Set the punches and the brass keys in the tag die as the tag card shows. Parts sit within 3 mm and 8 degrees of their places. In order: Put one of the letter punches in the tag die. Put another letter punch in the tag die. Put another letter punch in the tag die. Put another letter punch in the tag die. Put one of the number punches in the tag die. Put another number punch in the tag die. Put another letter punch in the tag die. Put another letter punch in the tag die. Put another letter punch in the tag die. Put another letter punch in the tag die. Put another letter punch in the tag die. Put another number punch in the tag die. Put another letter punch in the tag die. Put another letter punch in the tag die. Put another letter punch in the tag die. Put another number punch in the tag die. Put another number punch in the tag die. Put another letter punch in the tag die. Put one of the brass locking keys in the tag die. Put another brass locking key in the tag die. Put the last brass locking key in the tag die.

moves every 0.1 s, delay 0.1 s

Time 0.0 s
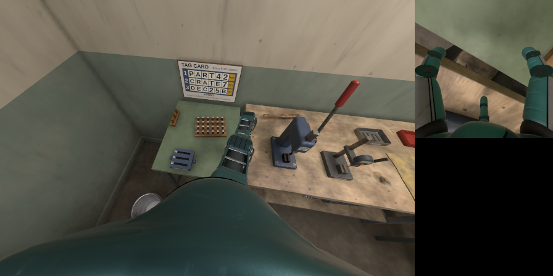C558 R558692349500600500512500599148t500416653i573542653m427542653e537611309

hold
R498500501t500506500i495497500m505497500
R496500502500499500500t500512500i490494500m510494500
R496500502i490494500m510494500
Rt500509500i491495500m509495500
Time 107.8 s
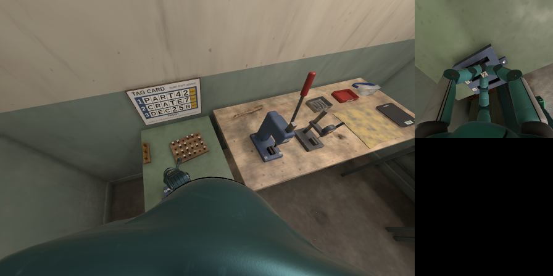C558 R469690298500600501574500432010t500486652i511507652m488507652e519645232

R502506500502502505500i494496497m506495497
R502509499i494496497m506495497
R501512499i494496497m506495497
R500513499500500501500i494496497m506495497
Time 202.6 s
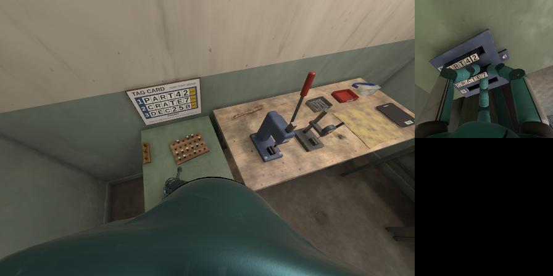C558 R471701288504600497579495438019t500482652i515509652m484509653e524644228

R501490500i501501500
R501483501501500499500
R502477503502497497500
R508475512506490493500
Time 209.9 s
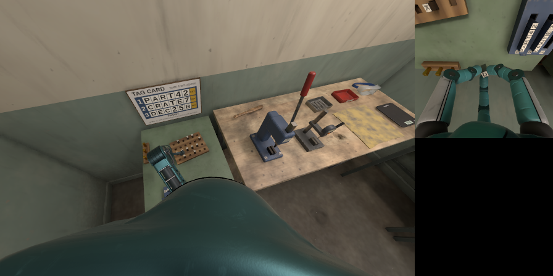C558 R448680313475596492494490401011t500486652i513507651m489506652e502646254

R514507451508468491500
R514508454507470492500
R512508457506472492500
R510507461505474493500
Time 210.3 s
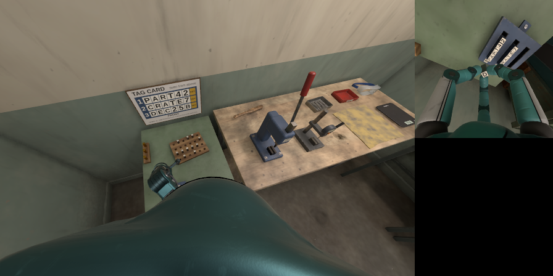C558 R454682295489599495533499406011t500486652i513507651m489506652e513647243

R509507465504475493500
R508508470503478494500
R506509475502481495500
R504509479502483497500
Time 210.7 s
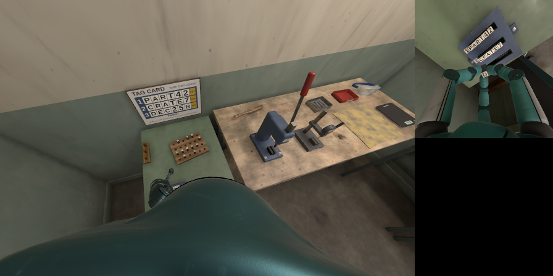C558 R459686280501600501567500426011t500486652i513507651m489506652e526645236

R503509484502487498500
R502509489501491498500
R501508493500495499500
R500505497i496497498
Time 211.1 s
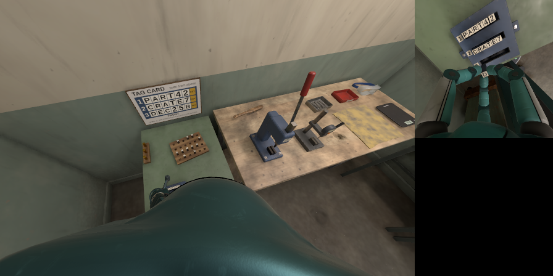C558 R460690275504600504577499436011t500486652i513507651m489506652e531644236

hold
hold
R500504499502498501500
R501509498505495501500
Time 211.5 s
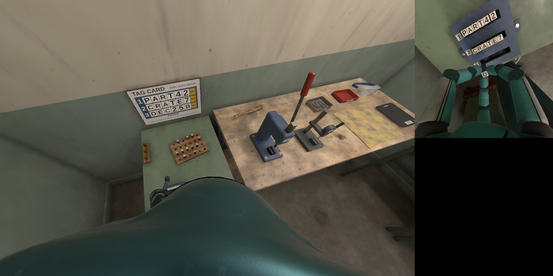C558 R460691274503600504578500437011t500486652i513507652m489506652e531644236

R501511498
R500512498501499501500
R499513499
R499513500
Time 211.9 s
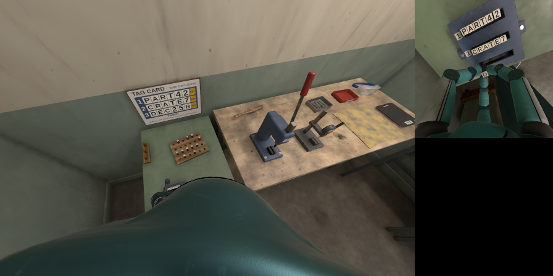C558 R460696273502600508580503440011t500486652i513507652m489506652e534643236

R499511500
R499509500
R499507500
R499505500
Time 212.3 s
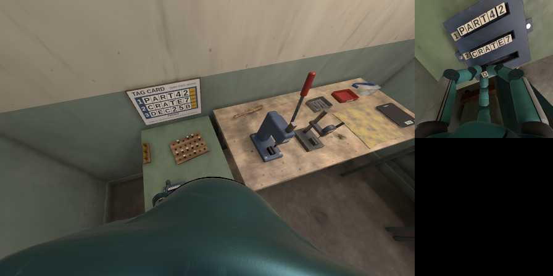C558 R459701273502600508580503440011t500486652i513507652m489506652e534643236

R500504500
R500503500
hold
hold
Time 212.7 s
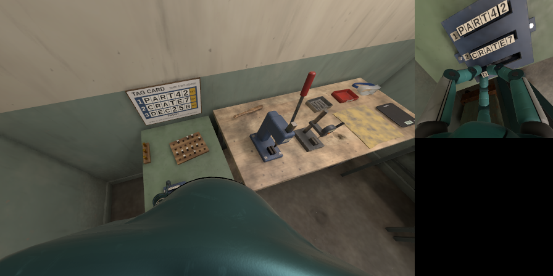C558 R459702273502600508580503440011t500486652i513507652m489506652e534643236

Rt500504498i497497499m504497498
Rt500501499i499499499m501499499
Rt500499500i501500500m499500500
Rt500499500i501501500m499501500
Rt500498500i502501500m498501500
Rt500498500i502501500m498501500
Rt500498500
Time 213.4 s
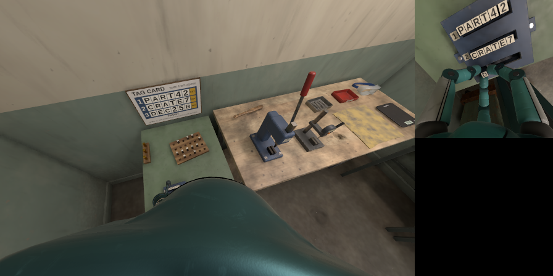C558 R459702273502600508580503440014t500484652i514508652m487507652e534643236

Ri500500499
R500499500t500499500i500500501m498501500
R500495500t500499500
R500490500i501501501
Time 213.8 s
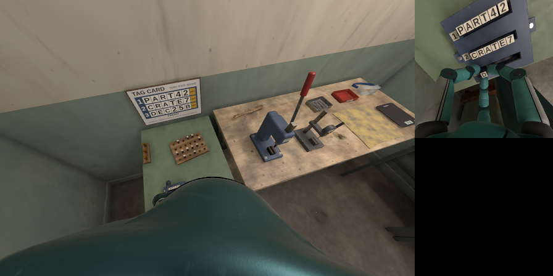C558 R459702273502600508580503440017t500482652i515509651m486508652e534643236

R501482502500501500500
R502477507500504500500
R506478520500512499500m499500501
R511482533499520499500
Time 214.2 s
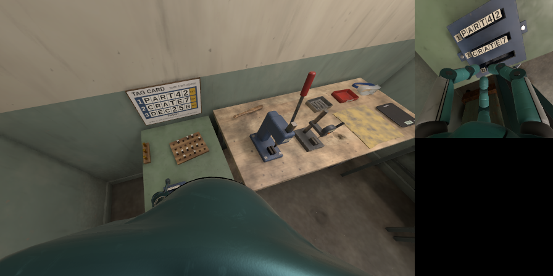C558 R460695275502600508578504438019t500482652i516509652m485509652e534643235

R514486544499527499500
R517491551499532499500
R518494554499535499500
R518494556499536499500
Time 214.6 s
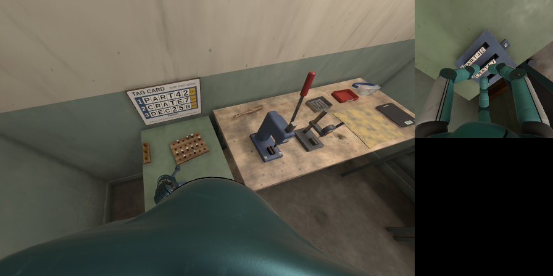C558 R466689292505600504550501413020t500482652i516509652m484509653e523645235

R519494556499538499500
R519494555499539499500
R518494554499540500500
R518494554500542500500
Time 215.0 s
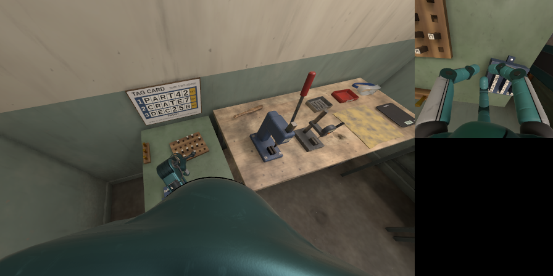C558 R475686319506600497488498401020t500482652i516509652m484509653e504646254

R518495553500543500500
R517495551499543500500
R516495547499544501500
R515494543500543501500
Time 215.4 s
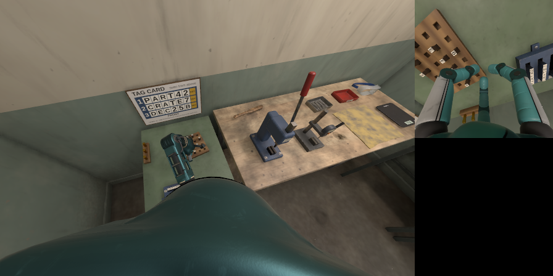C558 R481684339502600493437496423020t500482652i516509652m484509653e497641271

R514495539500542501500
R513496534500541501500
R511496529501539501500
R509497524501536501500
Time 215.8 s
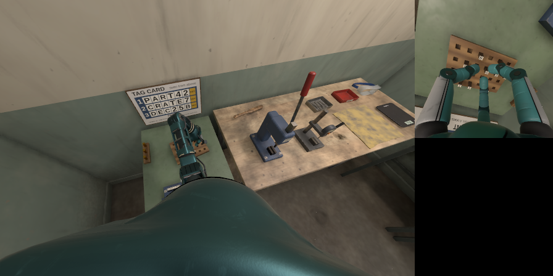C558 R488682357494600494402493484020t500482652i516509652m484509653e494626297

R507498518501532501500
R505498514501528501500
R503498511501524501500
R502498507501520501500
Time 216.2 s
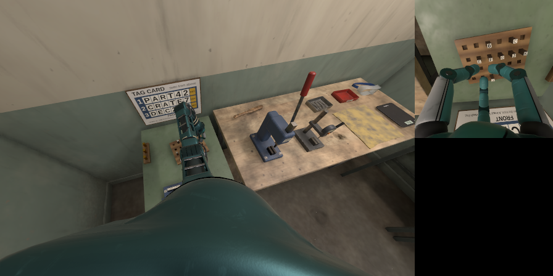C558 R490681364491600498404492525020t500482652i516509652m484509653e495618306

R502499505500517501500
R501500503500513501500
R501500502500509500500
R501500500500506500500
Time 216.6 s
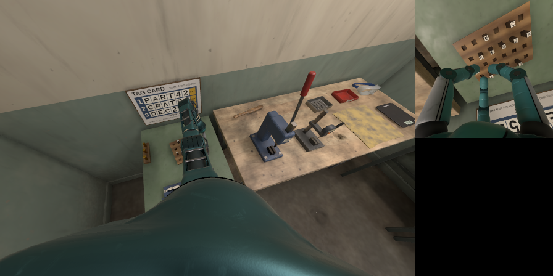C558 R491681367489599501414490550020t500482652i516509652m484509653e496613311

hold
R500500500500501500500
hold
hold
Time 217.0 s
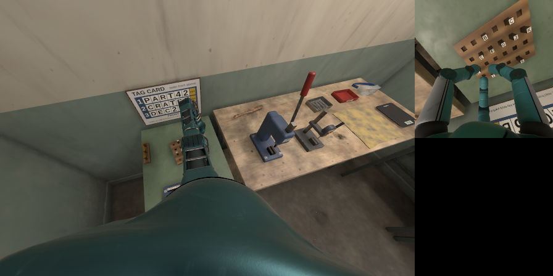C558 R491681367490599502417490555020t500482652i516509652m484509653e496612312

hold
R500505500e500506499
R500513500e500515499
R500521500e500522499
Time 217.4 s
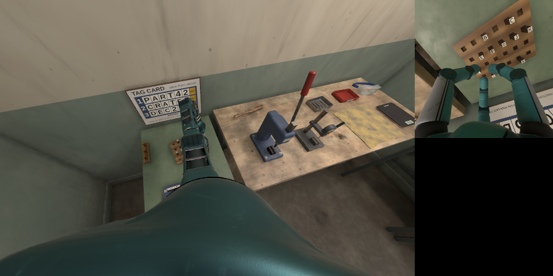C557 R491681367490599502417490555020t500482652i516509652m484509653e496612312

R500524500e500523500
R500525500e500522500
R500521501e500522500
R500515500e500519499
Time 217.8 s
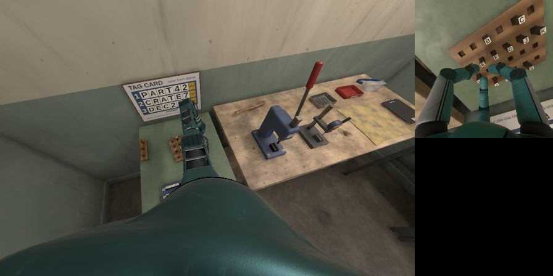C558 R491682367490599502417490555020t500482652i516509652m484509653e496611312

R500506500
hold
hold
hold
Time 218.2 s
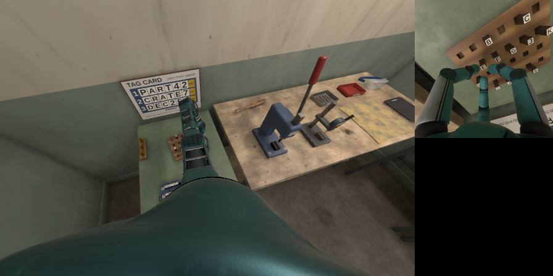C558 R491681367490599502417490555020t500482652i516509652m484509653e496612312

hold
R500504500
R500508501501500501500
R500510501
R500511500
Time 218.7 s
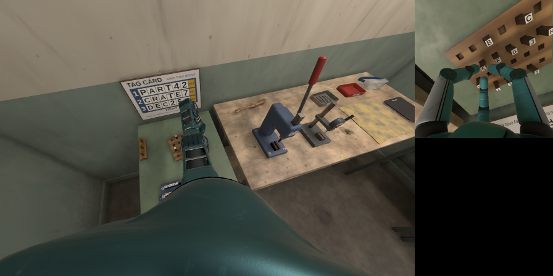C558 R491683367489599503417489555020t500482652i516509652m484509653e496611312

R500509500
R500507500t500503500i498499500m503498500
R500505500t500505500i496498500m505497500
R500503500
